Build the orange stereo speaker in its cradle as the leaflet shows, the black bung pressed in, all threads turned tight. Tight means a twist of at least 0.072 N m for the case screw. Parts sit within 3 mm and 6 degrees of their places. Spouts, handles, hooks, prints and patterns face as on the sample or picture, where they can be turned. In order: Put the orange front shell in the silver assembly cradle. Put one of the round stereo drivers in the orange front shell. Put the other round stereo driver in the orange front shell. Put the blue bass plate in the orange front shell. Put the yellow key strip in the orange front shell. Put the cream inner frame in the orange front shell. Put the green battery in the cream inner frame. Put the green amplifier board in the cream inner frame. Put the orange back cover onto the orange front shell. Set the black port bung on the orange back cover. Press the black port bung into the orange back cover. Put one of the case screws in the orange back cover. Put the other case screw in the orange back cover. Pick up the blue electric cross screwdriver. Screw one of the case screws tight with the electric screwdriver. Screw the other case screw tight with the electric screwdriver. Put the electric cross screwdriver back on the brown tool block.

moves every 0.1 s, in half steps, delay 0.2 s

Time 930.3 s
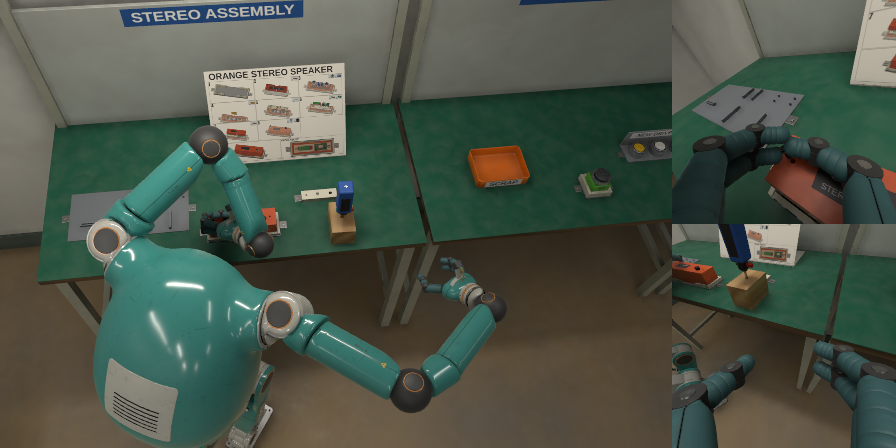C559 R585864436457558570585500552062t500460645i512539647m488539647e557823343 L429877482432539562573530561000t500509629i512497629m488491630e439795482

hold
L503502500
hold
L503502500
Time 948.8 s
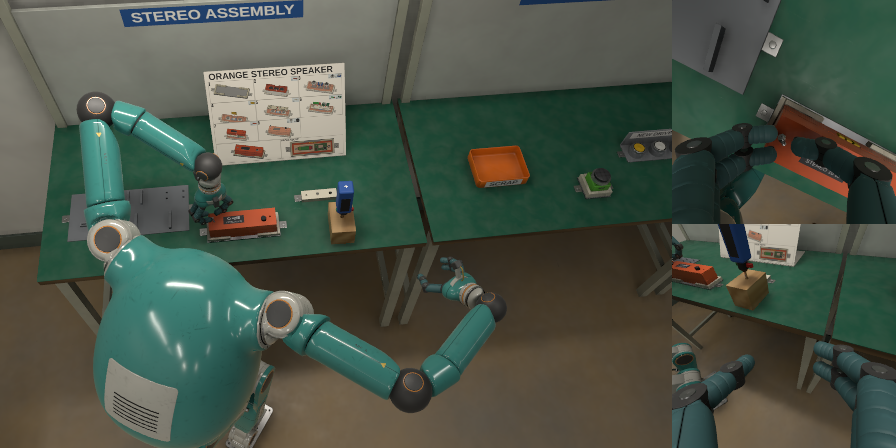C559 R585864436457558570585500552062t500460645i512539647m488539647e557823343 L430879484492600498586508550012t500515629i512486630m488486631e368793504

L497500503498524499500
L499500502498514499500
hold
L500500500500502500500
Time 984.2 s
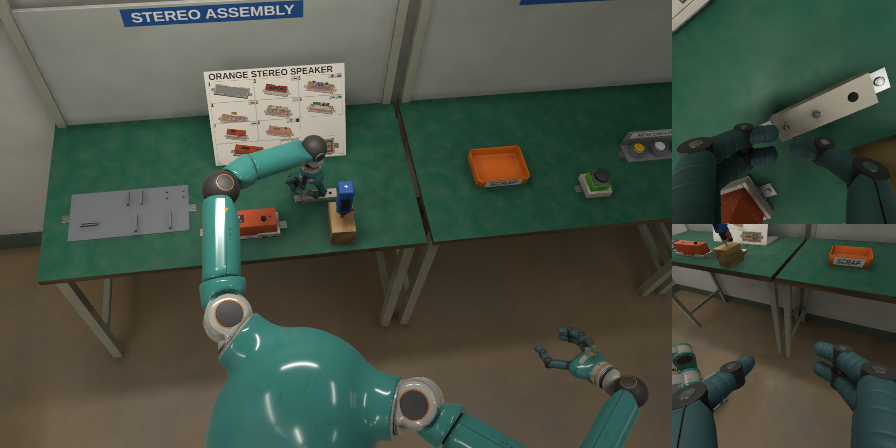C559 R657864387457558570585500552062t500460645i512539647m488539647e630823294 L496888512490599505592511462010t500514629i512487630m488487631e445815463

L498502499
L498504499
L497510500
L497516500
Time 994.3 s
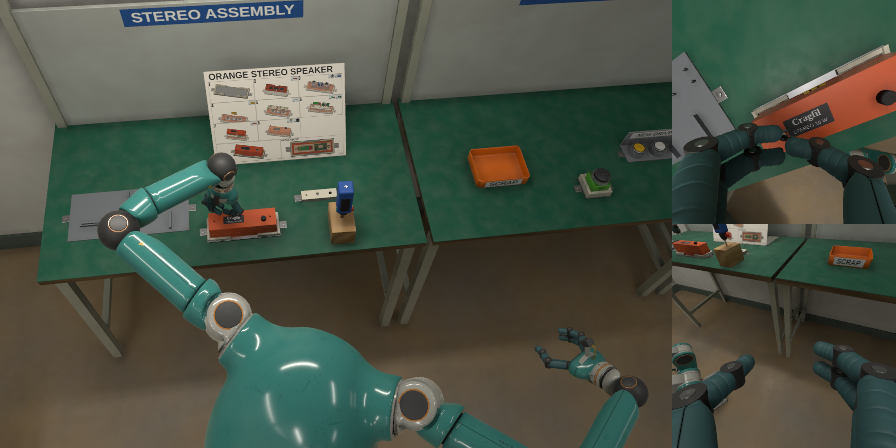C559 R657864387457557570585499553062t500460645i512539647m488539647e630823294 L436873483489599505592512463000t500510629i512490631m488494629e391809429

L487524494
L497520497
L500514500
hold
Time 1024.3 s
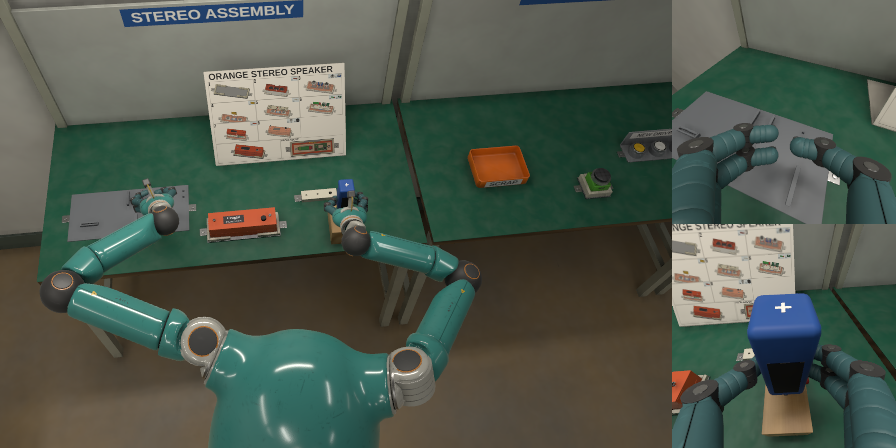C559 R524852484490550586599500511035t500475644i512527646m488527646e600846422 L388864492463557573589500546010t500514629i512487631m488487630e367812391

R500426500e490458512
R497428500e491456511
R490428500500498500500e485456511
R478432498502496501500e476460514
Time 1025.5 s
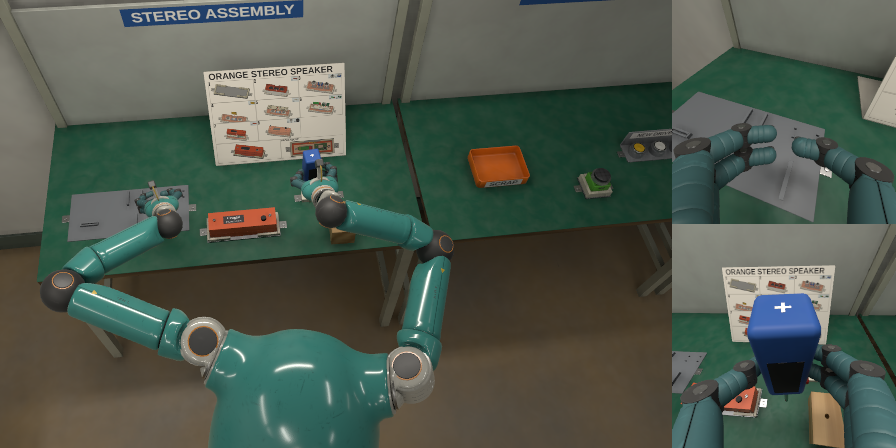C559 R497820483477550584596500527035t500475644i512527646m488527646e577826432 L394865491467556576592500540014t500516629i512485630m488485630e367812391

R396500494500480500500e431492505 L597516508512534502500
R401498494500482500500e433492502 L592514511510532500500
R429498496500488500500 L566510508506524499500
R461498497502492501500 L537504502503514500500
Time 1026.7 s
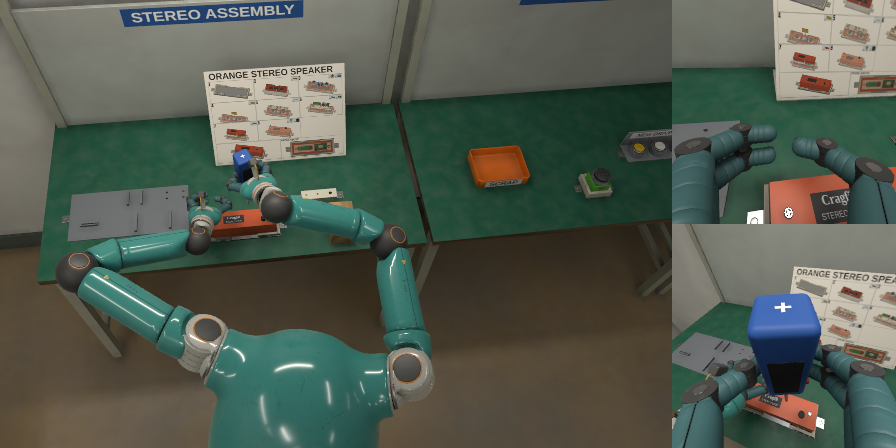C559 R457820480458550576587499549035t500475644i512527646m488527646e549823434 L430870494501545589600501499014t500516629i512485631m488485630e371816404

R466500498500494500500 L530502491504510501500e492550501
R466502498500494500500 L535502490504510498500e494558501
R466498498500494500500 L532502490504510498500
R467504499498494499500e475498495 L535506490503512500500e497570497
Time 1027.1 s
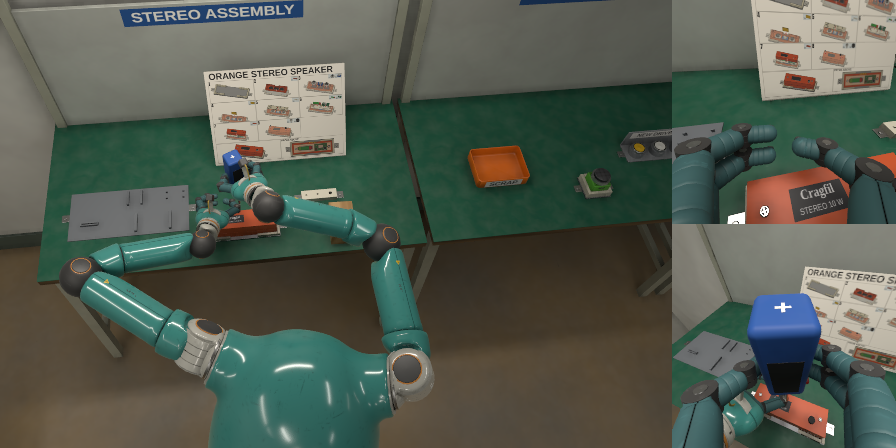C559 R450820480455550574585499552035t500475644i512527646m488527646e544822433 L437871493507544590600501491014t500516629i512485631m488485630e370825405

R456496497502492501500e472488493 L544498487506514499500e500618490
R443518497500490500500e464502491 L552512475506516499500e512670479
R440528497500490500500e461510491 L554512472507518498500e537694468
R454536496500492500500e472518493 L542516477507514498500e564694457
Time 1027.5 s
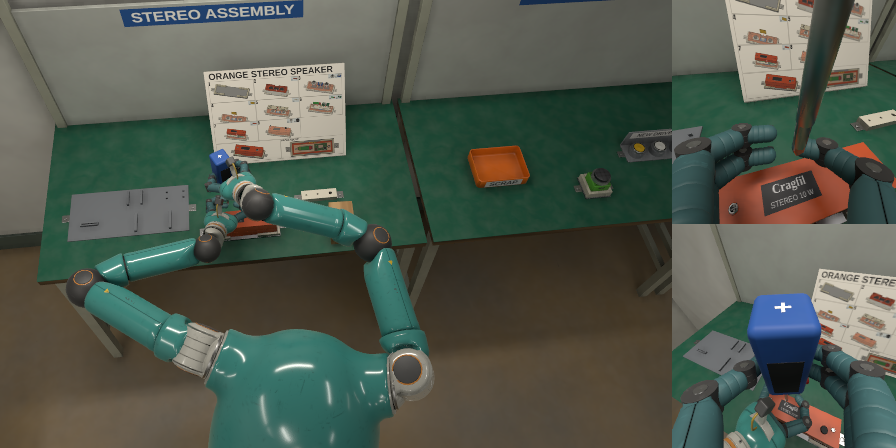C559 R442820479451550572583499556035t500475644i512527646m488527646e538821432 L445872491516541590598501483014t500516629i512485631m488485630e369842404

R470542496500494500500e484524497 L530516486506510499500e581670452
R487544500e497528500 L516514493e570616462
R497542500e506528502 L505510497e547566474
R501538498e507524504 L501506498e521530487
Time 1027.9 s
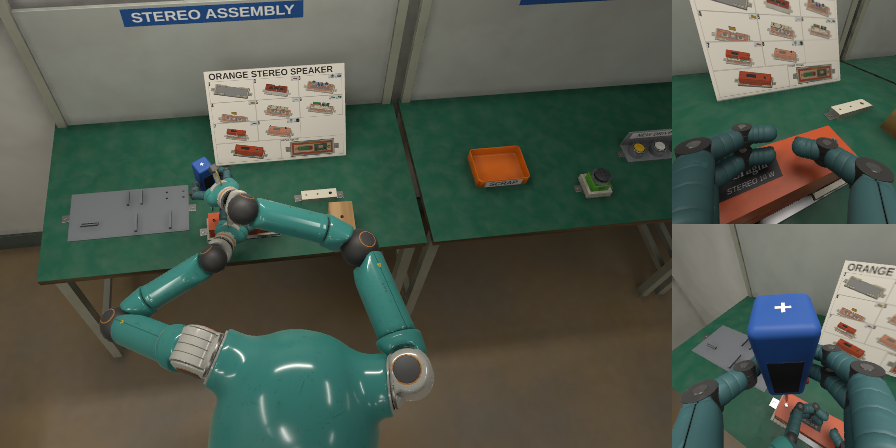C559 R431828478447550569579499561035t500475644i512527646m488527646e532825430 L454875486525538589596501472014t500516629i512485631m488485630e382882396

R501532498e506520502 Le507510495
R501520498
R500512500
hold
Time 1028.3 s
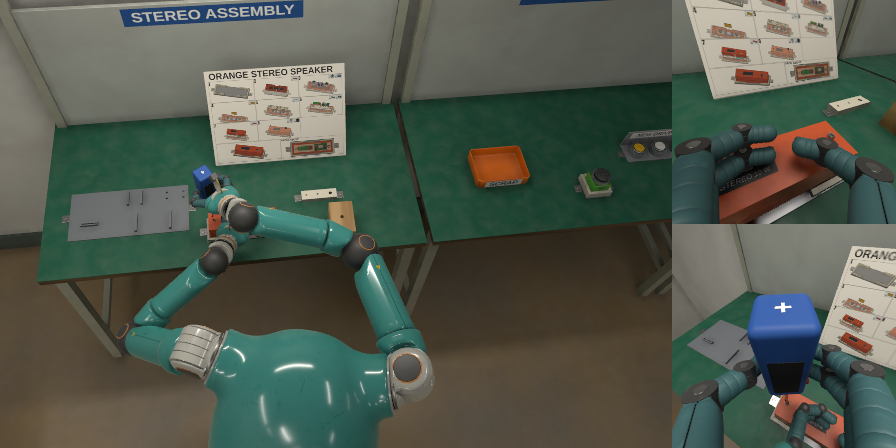C559 R431837478447550568579499561035t500475644i512527646m488527646e533831430 L455877485526538589596501472014t500516629i512485631m488485630e388890393

hold
hold
R501500498 L500502500e509512495
R501504498 L500506500e524528486
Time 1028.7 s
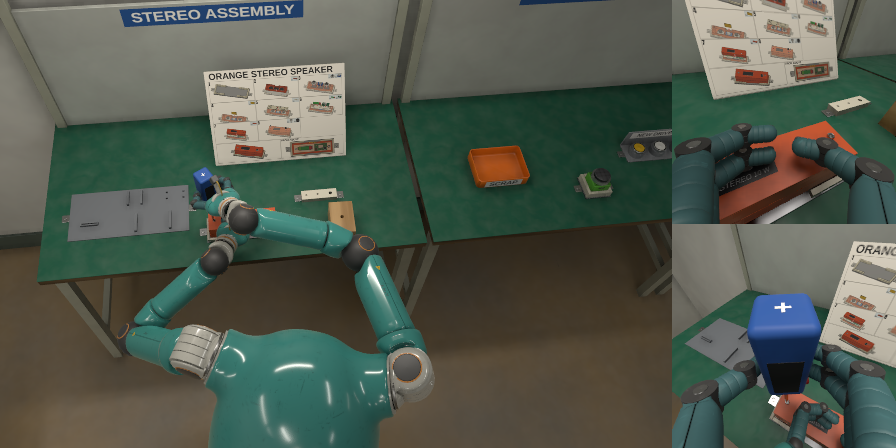C559 R431839479447550568579499561035t500475644i512527646m488527646e533832430 L455877485526538589596501472014t500516629i512485631m488485630e388890393

R502508501 L500510500e543544479
R502508501 L500510500e559554476
R503510500503500500500 L501510498e559550476
R501508498 L500510500e551538479
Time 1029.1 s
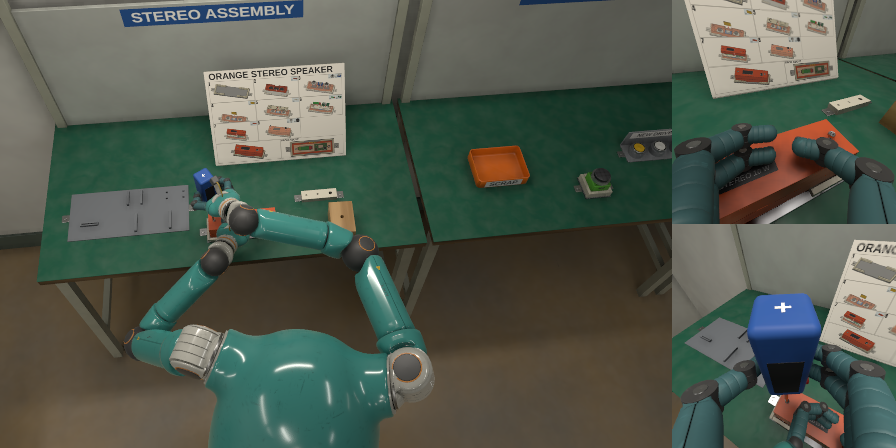C559 R431840479447550568579499561035t500475644i512527646m488527646e533832430 L455878486526538589596501472014t500516629i512485631m488485630e394896391

R501506498500500500500 L498508499e537528484
R500508500 L498510499500500500500e526518488
R500510500 Le513510490
Lm500499501
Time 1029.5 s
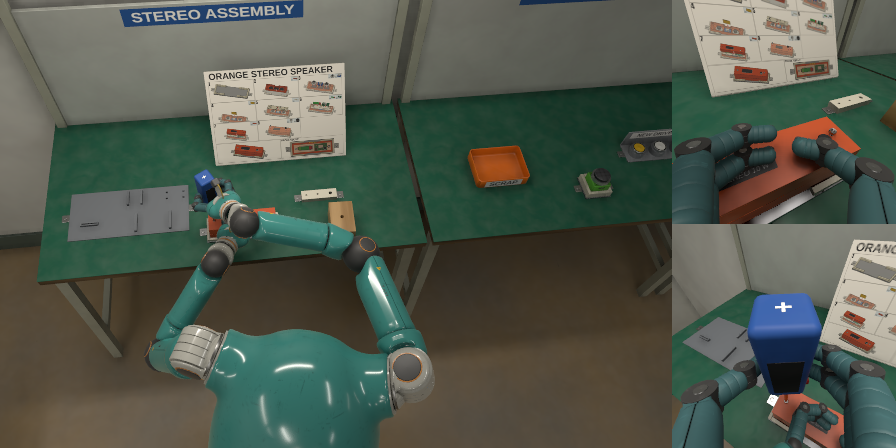C559 R431841478447549569579499562035t500475644i512527646m488527646e533834430 L455879485526537589596501472014t500516629i512485631m488485630e405904387

hold
hold
hold
hold
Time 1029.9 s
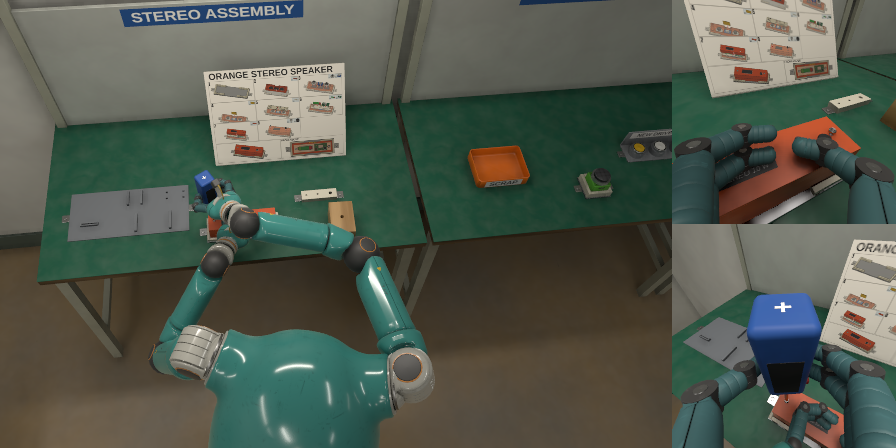C559 R431841478447549569579499562035t500475644i512527646m488527646e534834430 L455879485526537589596502471014t500516629i512485631m488485630e406905386

R499510502
Lm500499502
hold
R500512503
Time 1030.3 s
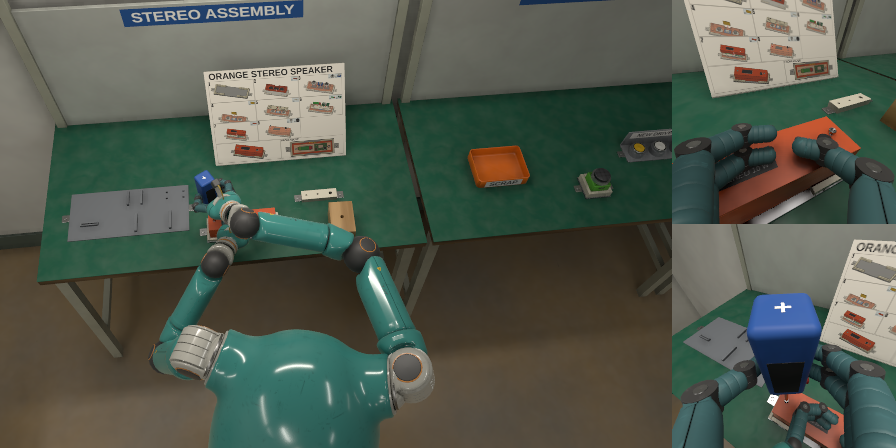C559 R431841478447549569579499562035t500475644i512527646m488527646e534834430 L455879485526537589596502471014t500516629i512485631m488485630e406905386

hold
hold
hold
hold
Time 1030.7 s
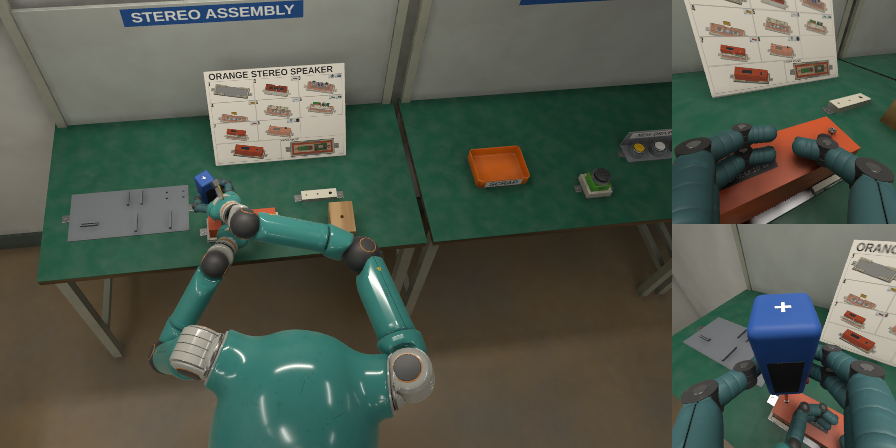C559 R431841478447549569579499562035t500475644i512527646m488527646e534834430 L455879485526537589596502471014t500516629i512485631m488485631e406905386

Lm500498501
Rt500536482i500467487m500467486
hold
hold
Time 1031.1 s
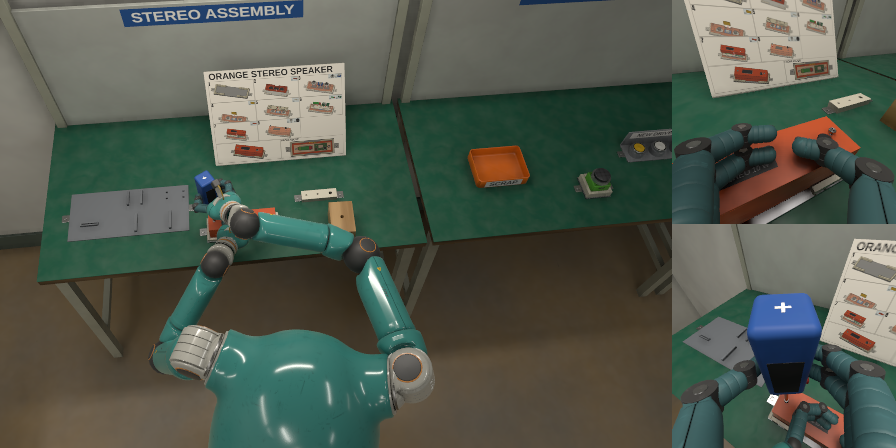C559 R431842478447549569579499562035t500475644i512527646m488527646e534834430 L455879485526537589596502471014t500516629i512485631m488485631e406905386

hold
hold
R500510500
hold
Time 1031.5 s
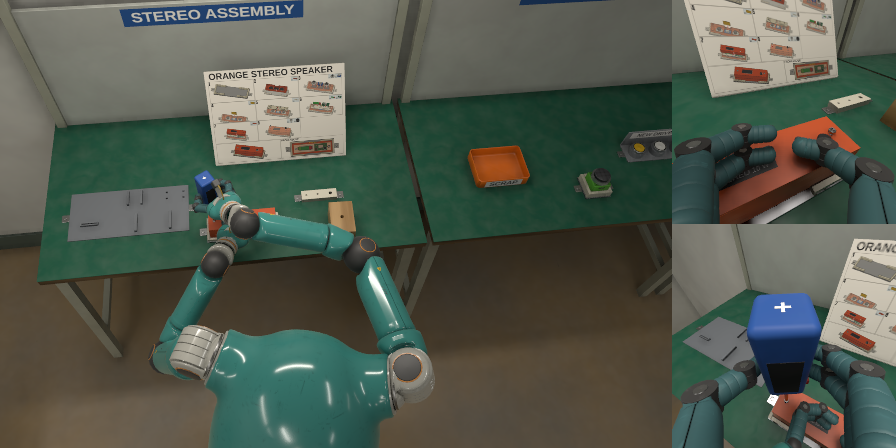C559 R431842478447549569579499562035t500475644i512527646m488527646e534834430 L455879485526537589596502471014t500516629i512485631m488485630e406905386

R500510503
Lm500498502
hold
hold
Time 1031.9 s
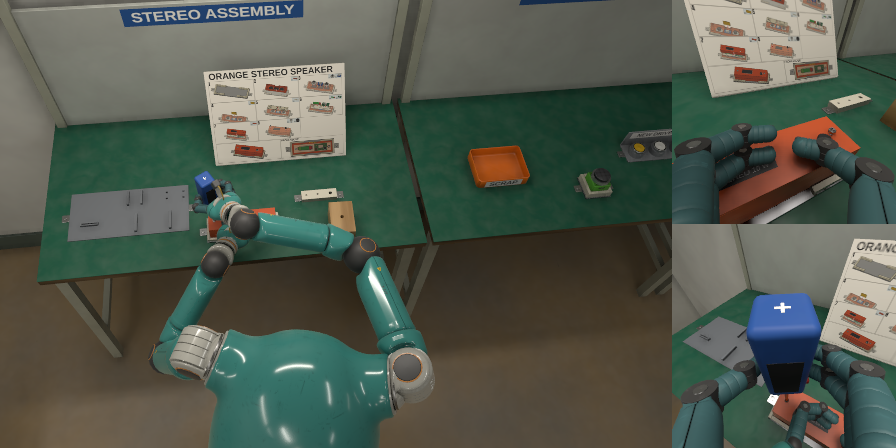C559 R431842478447549569579499562035t500475644i512527646m488527646e534834430 L455879485526537589596502471014t500516629i512485631m488485630e406905386

hold
R499510502
hold
hold
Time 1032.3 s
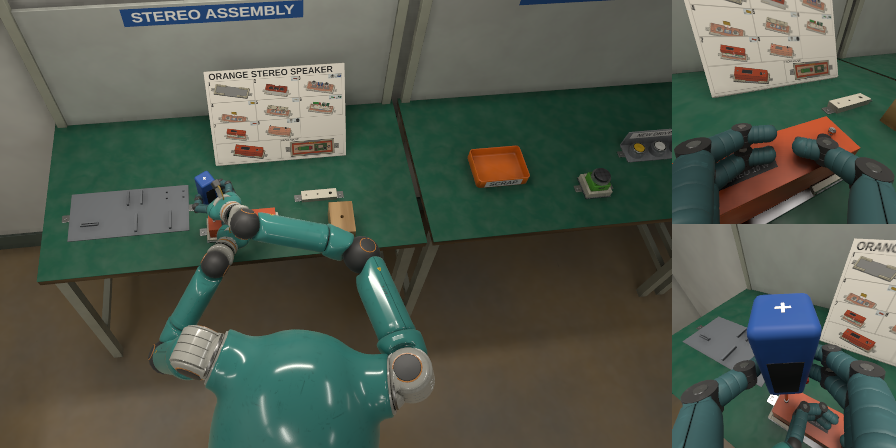C559 R431842478447549569579499562035t500475644i512527646m488527646e534834430 L455879485526537589596502471014t500516629i512485631m488485631e406905386

R500510503 Lm500497502
hold
hold
hold
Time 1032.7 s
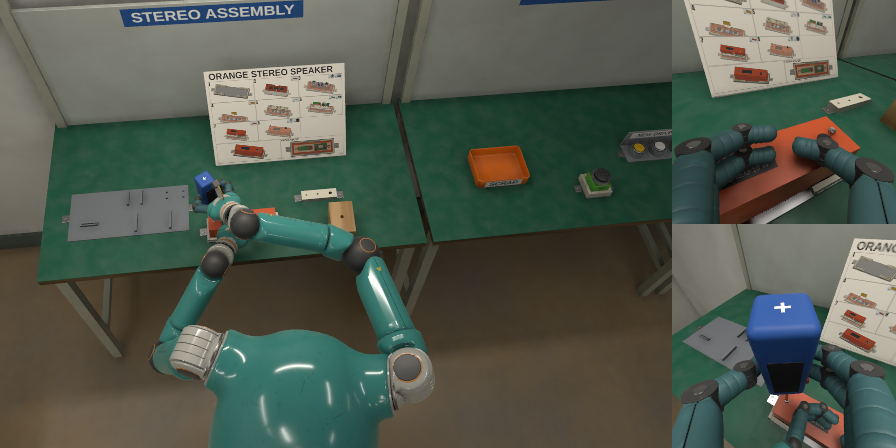C559 R431842478447549569579499562035t500475644i512527646m488527646e534834430 L455879485526537589596502471014t500516629i512485631m488485631e406905386

hold
R499512502
hold
hold
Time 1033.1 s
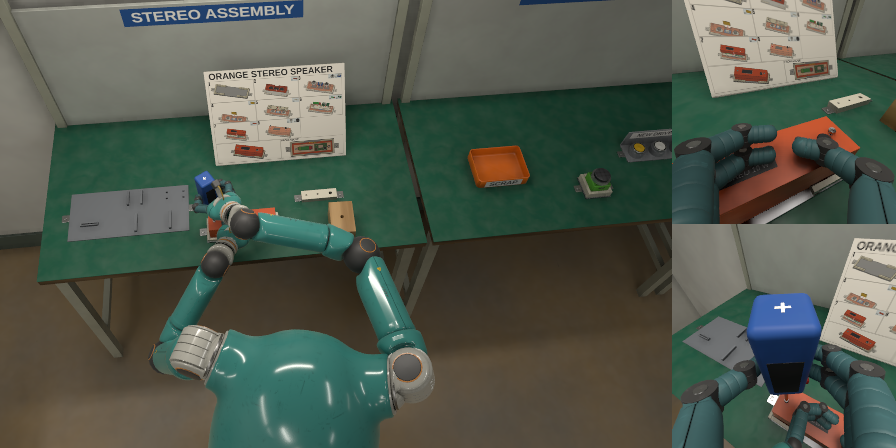C559 R431842478447549569579499562035t500475644i512527646m488527646e534834430 L455879485526537589596501471014t500516629i512485631m488485631e406905386

hold
hold
hold
hold
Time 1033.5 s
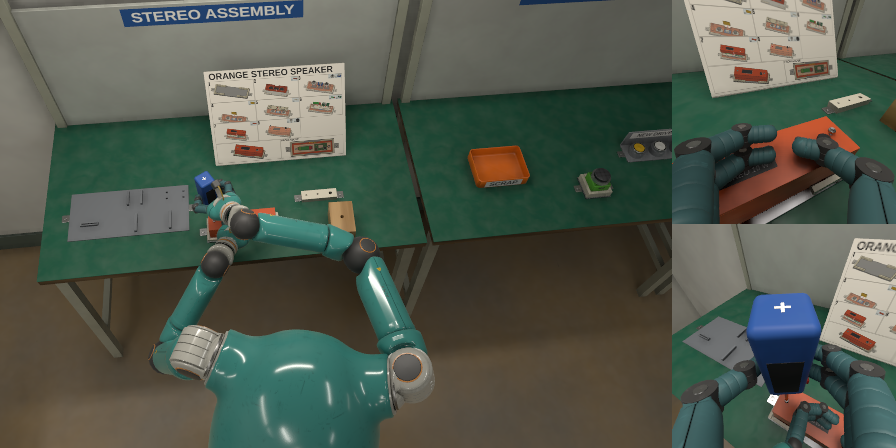C559 R431842478447549569579499562035t500475644i512527646m488527646e534834430 L455879485526537589596501471014t500516629i512485631m488485631e406905386

R500512503
hold
hold
hold
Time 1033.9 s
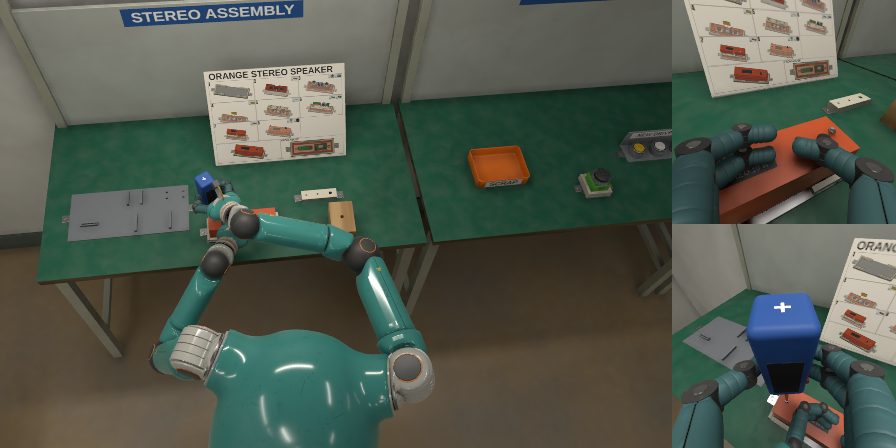C559 R431842478447549569579499562035t500475644i512527646m488527646e534834430 L455879485526537589596501471014t500516629i512485631m488485631e406905386

R500512503
R502514501 Lm500497501
hold
R500514503
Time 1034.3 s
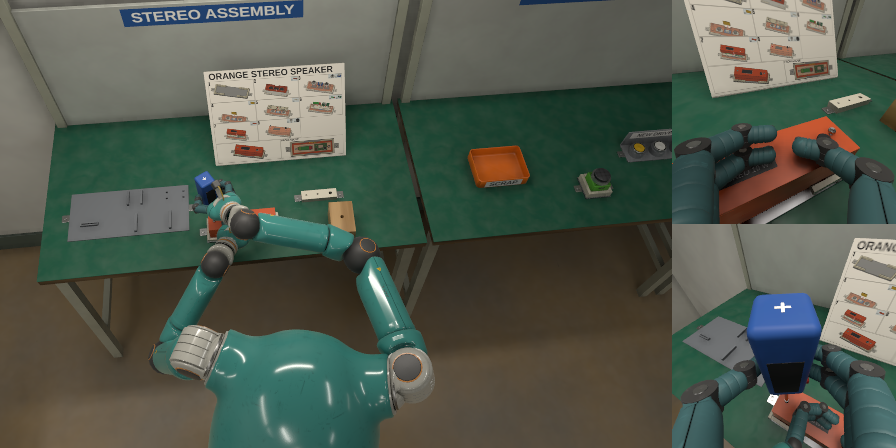C559 R431842478447549569579499562035t500475644i512527646m488527646e534835430 L455879485526537589596501471014t500516629i512485631m488485631e406905386

hold
Lm500497502
hold
Rt500534484i500466486m500465485
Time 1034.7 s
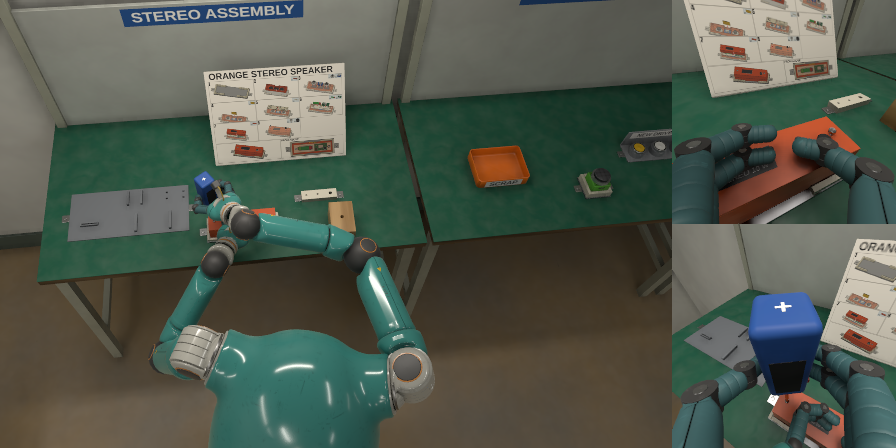C559 R431842478446548569578498563035t500475644i512527646m488528647e534835431 L455879485526537589596501471014t500516629i512485631m488485630e406905386

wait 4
Lm500497503
hold
hold
R502510501497504500500
R502506501497502500500 L499510502
R503502500500496500500
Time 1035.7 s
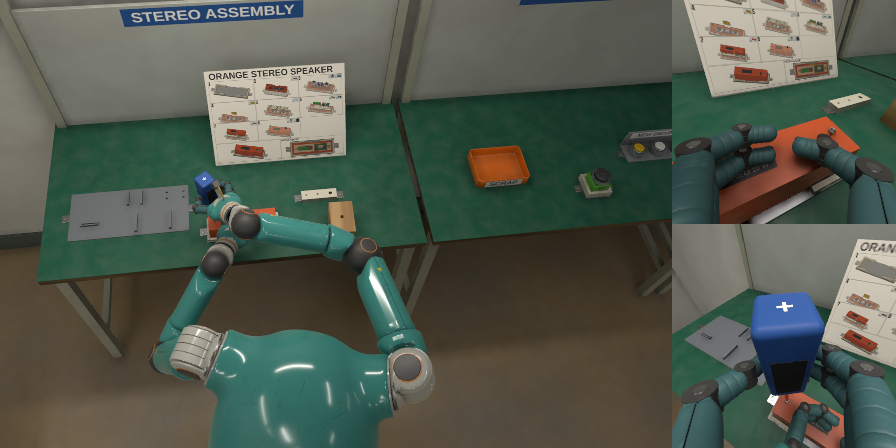C559 R431842478445548568578498563035t500476644i512527647m488528647e534835431 L455879485526537589596501471014t500516629i512485631m488485631e406905386

R501500498500490500500
R503498500499488502500
R502496501499488502500
R502492501499490502500
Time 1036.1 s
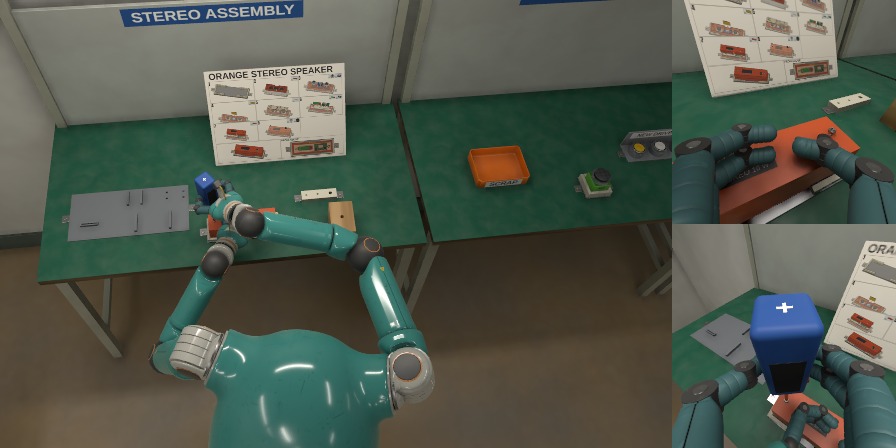C559 R431842478441548565573497568035t500475644i512527647m488527647e536835431 L455879485526537589596501471014t500516629i512485631m488485631e406905386

R500486500
R500486500
R499490502
R499494502
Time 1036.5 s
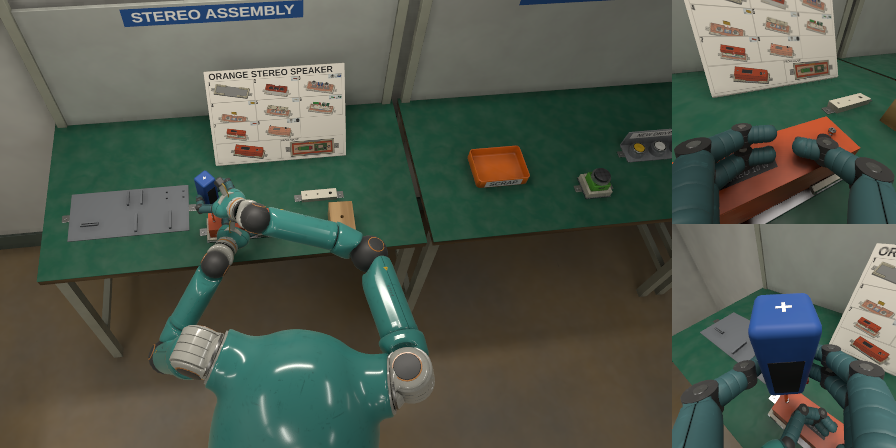C559 R432840477437548561569498572035t500475644i512527647m488527646e539835432 L455879485526537589596501471014t500516629i512485631m488485631e406905386

Re502490501
hold
hold
hold
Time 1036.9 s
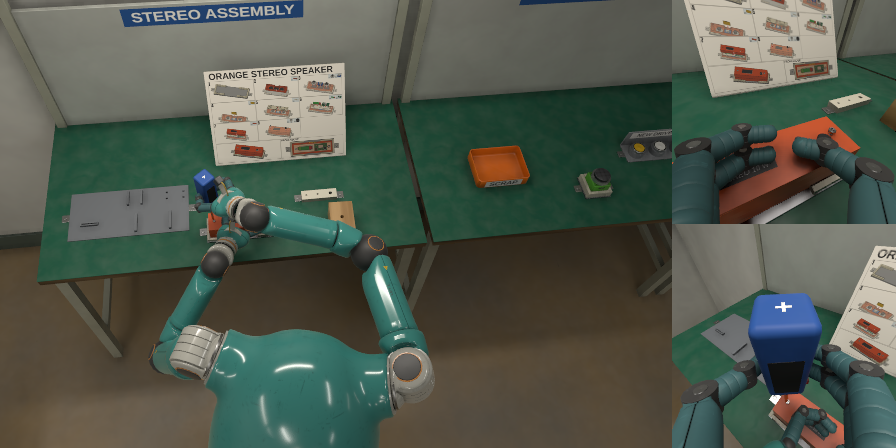C559 R431839477437548561569498572035t500475644i512527647m488527646e538834432 L455879485526537589596501471014t500516629i512485631m488485631e406905386

hold
R502500501
R502500504
Lm500496502
hold
R500500500
hold
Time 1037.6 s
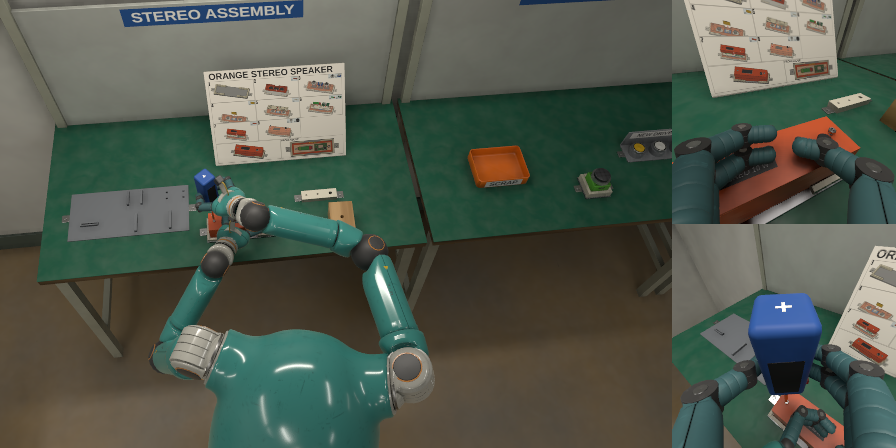C559 R432839478437548561569498572035t500475644i512527647m488527646e539834432 L455879485526537589596501471014t500516629i512485631m488485631e406905386

R500496500
R502492501
R506486508
R515482523
R531482538
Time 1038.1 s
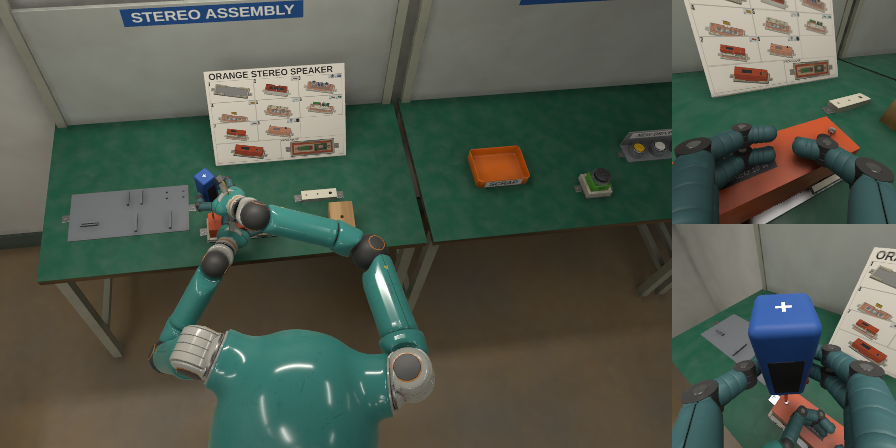C559 R432838478437548561569498572035t500475644i512527647m488527646e539833432 L455879485526537589596501471014t500516629i512485631m488485630e406906386

R548486555
R565490559
R580496551498500499500e563498508
R589498527e577502507
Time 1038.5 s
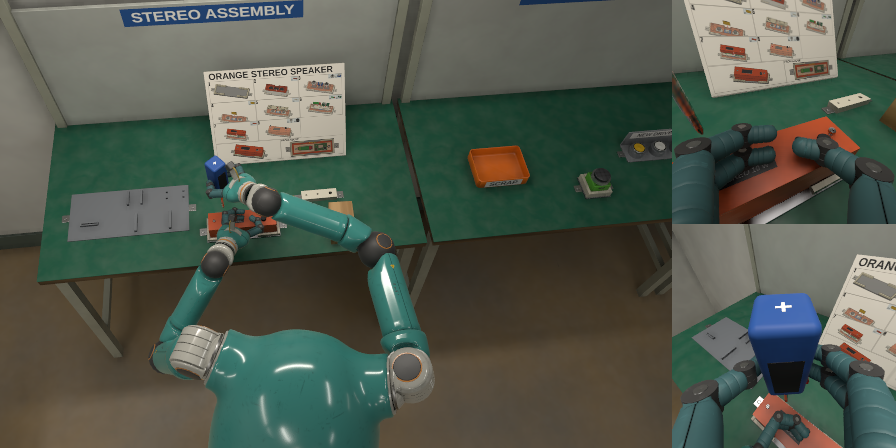C559 R440835488438548562569498572035t500475644i512527647m488527646e543832433 L455879485526537589596501471014t500516629i512485631m488485630e406906386

R592496498e588510503
R587500476e588516497
R576504464e579516492
R558512465
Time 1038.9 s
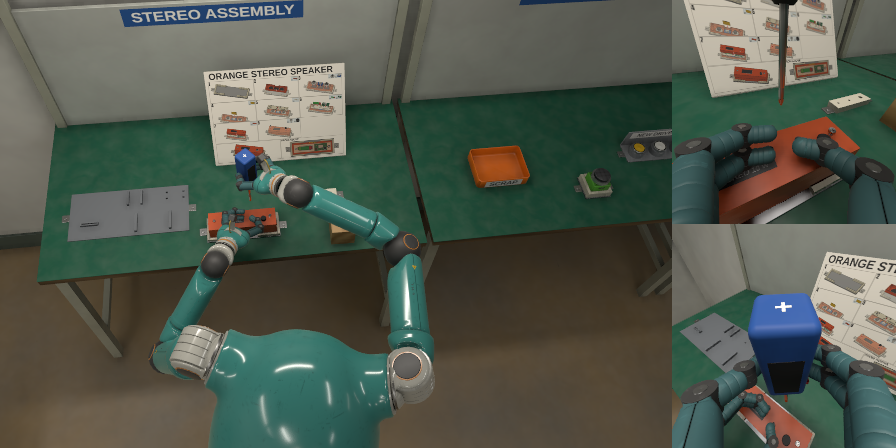C559 R460834491438548561569498572035t500475644i512527647m488527646e559833435 L455879485526537589596501471014t500516629i512485631m488485630e406906386

R537518474
R519518487
R505516497
R500510500498500499500 Lm500497503
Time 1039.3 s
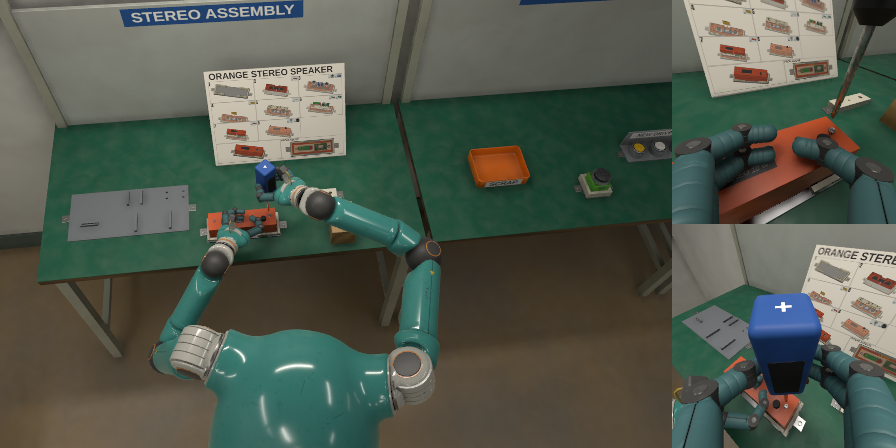C559 R471837485438548562570498572035t500475644i512527647m488527646e574838433 L455879485526537589596501471014t500516629i512485631m488485630e406905386

hold
hold
Rt500535484i500466485m500466485
hold
R500500500
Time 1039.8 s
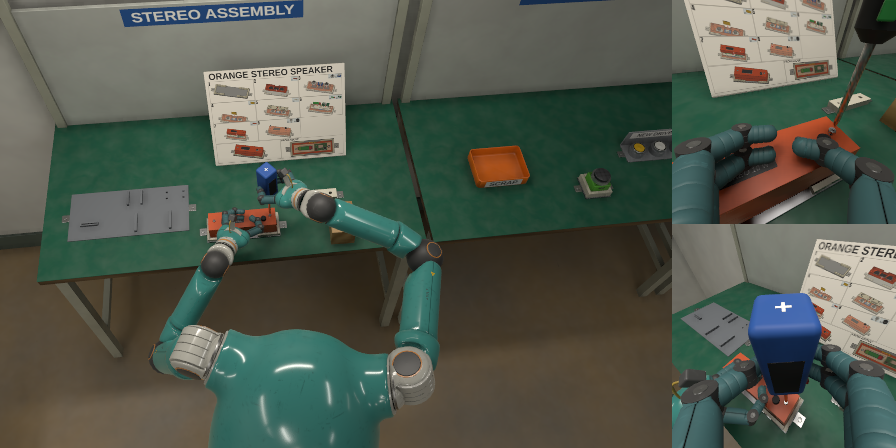C559 R471839485438549561569498572035t500475644i512527647m488527646e575839433 L455879485526537589596501471014t500516629i512485631m488485631e406905386

R500502500
R500506500
R499508502
R499510502
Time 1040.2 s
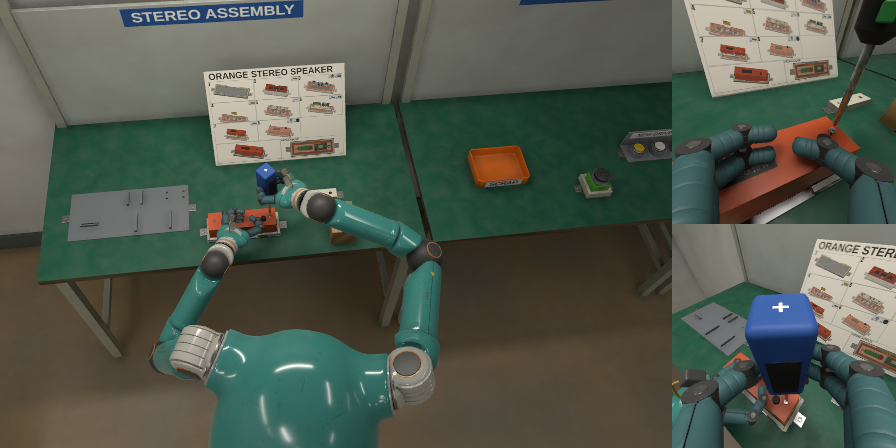C559 R471839485438549561569498572035t500474645i512526646m488526646e575839432 L455879485526537589596501471014t500516629i512485631m488485631e406905386

R500508500
R501508498
R503510500
R502512501
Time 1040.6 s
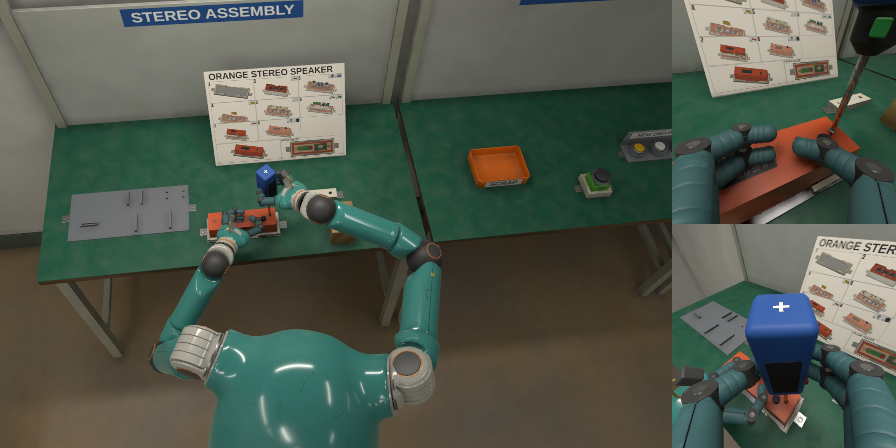C559 R471841484438549561569498572035t500474645i512526646m488526646e575840432 L455879485526537589596501471014t500516629i512485631m488485631e406905386

hold
Lm500497502
hold
hold
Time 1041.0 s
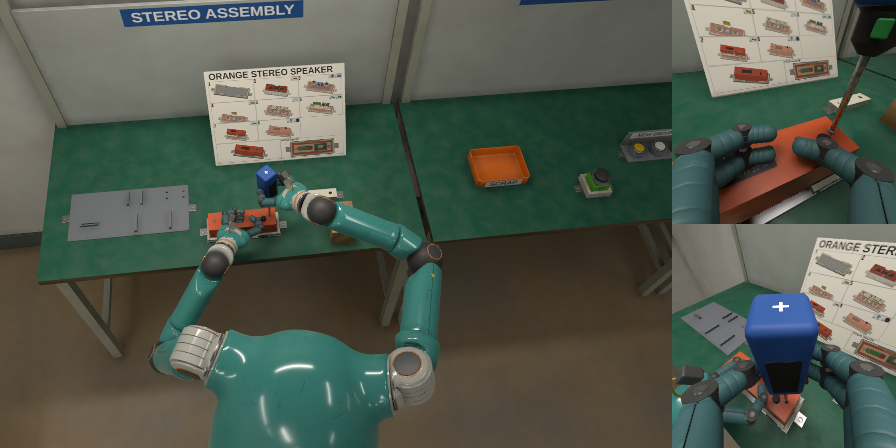C559 R471841484438548561569498572035t500474645i512526646m488526646e575841432 L455879485526537589596501471014t500516629i512485631m488485631e406905386

R500512503
hold
Lm500497501
hold
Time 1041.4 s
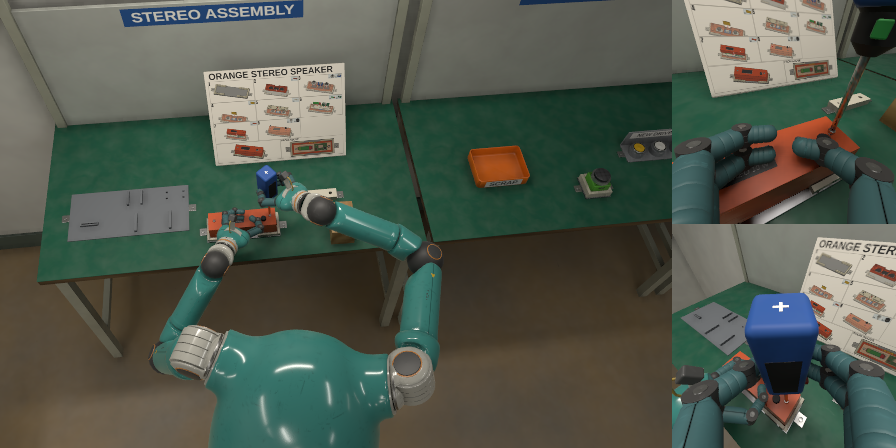C559 R471841484438548561569498572035t500474645i512526646m488526646e575841432 L455879485526537589596501471014t500516629i512485631m488485631e406905386

hold
hold
hold
R502512501
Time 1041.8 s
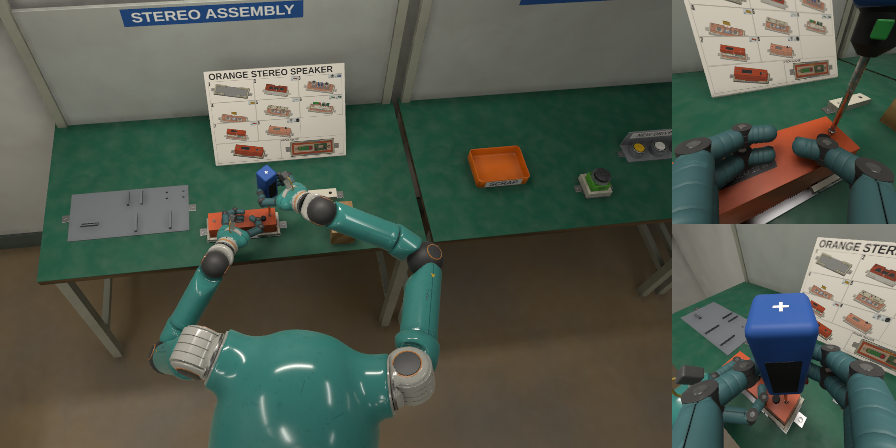C559 R471841484438548561569498572035t500474645i512526646m488526646e575841432 L455879485526537589596501471014t500516629i512485631m488485630e406905386

hold
R500512503 Lm500497502
hold
hold
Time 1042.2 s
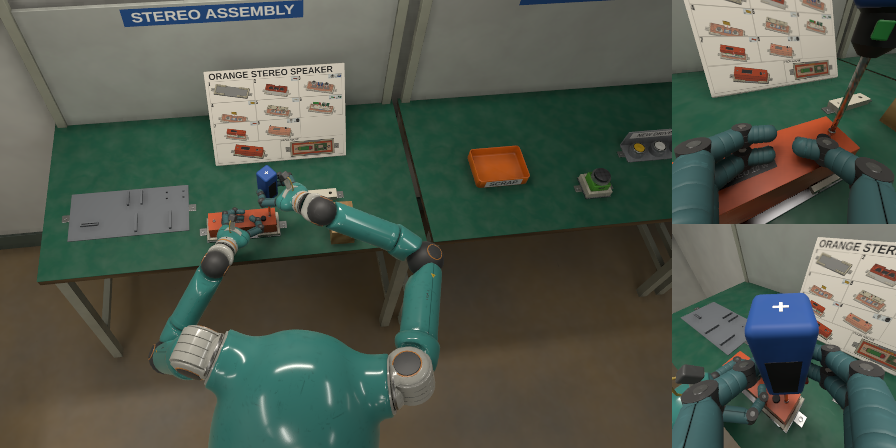C559 R472841484438548561569498572035t500474645i512526646m488526646e575841432 L455879485526537589596501471014t500516629i512485631m488485630e406905386

hold
hold
hold
hold
